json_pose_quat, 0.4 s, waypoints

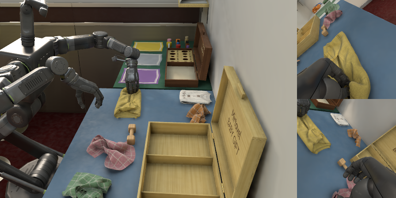R 425 -296 971, 0 0 -100, 92 39 0, 42, tips 15 18 124, 21 75 125, 4 75 125, -12 76 121, -28 78 109. L 528 138 818, 0 0 -100, -7 100 0, 0, tips 10 -41 124, 19 -52 125, 4 -55 126, -13 -47 122, -27 -49 110. Base. Camera 767 -1340 1561, -8 88 -47, 100 8 -1
{"right": {"position": [0.425, -0.296, 0.971], "rotation": [0.000, -0.550, -0.835, 0.000], "gripper": 0.042, "thumb": [0.015, 0.018, 0.124], "index": [0.021, 0.075, 0.125], "middle": [0.004, 0.075, 0.125], "ring": [-0.012, 0.076, 0.121], "little": [-0.028, 0.078, 0.109]}, "left": {"position": [0.528, 0.138, 0.818], "rotation": [0.002, -0.034, 0.999, 0.002], "gripper": 0.000, "thumb": [0.010, -0.041, 0.124], "index": [0.019, -0.052, 0.125], "middle": [0.004, -0.055, 0.126], "ring": [-0.013, -0.047, 0.122], "little": [-0.027, -0.049, 0.110]}, "base": [0.000, 0.000, 0.000]}

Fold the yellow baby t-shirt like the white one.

{"right": {"position": [0.425, -0.296, 0.972], "thumb": [0.015, 0.019, 0.125], "ring": [-0.013, 0.076, 0.121]}, "left": {"position": [0.528, 0.131, 0.847], "rotation": [0.002, -0.030, 0.999, 0.026], "thumb": [0.019, -0.074, 0.107], "index": [0.020, -0.035, 0.118], "middle": [0.005, -0.042, 0.120], "ring": [-0.013, -0.048, 0.122]}}
